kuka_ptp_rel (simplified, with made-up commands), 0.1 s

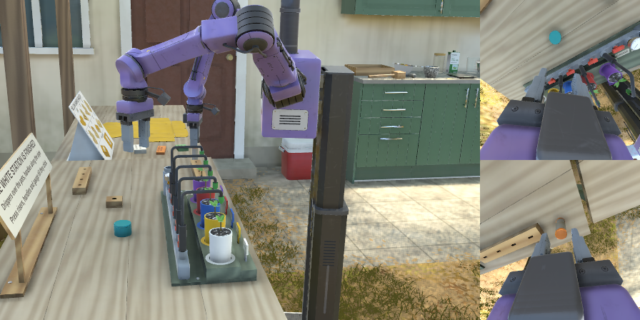R joints 142 10 -13 124 5 -20 -9, 389 -341 87, 0 0 -100, -5 -100 0, 45. L joints 160 50 11 106 -32 -82 14, 469 378 258, 0 0 -100, -49 -87 0, 51. Torso joints 837. Base. Camera 164 1751 626, 2 -96 -28, -100 -3 2

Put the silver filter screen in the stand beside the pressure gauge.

R: PTP_REL {A1 -1.06, A2 0.18, A3 0.22, A4 -0.38, A5 -0.17, A6 0.79, A7 -0.19}
